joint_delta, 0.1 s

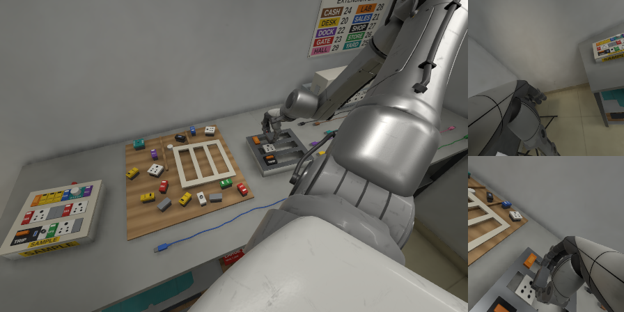R joints 6 119 -71 112 -22 -16 151, 369 -658 111, 0 -1 -100, 85 -52 0, 41, tips 14 20 134, 26 77 135, 7 77 135, -11 46 60. L joints 36 137 -59 133 103 -20 18, 406 561 310, 0 0 -100, -100 0 0, 104, tips 9 10 133, 25 -112 135, 6 -113 135, -11 -113 131. Torso joints 782. Base. Head -52 46. Camera 101 -64 642, 42 -55 -72, -79 -61 0

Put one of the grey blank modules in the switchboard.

R541506425490433495584485t499511498i500495499m500495499r500500500 L499499501499499500501500 B500500500 E501500
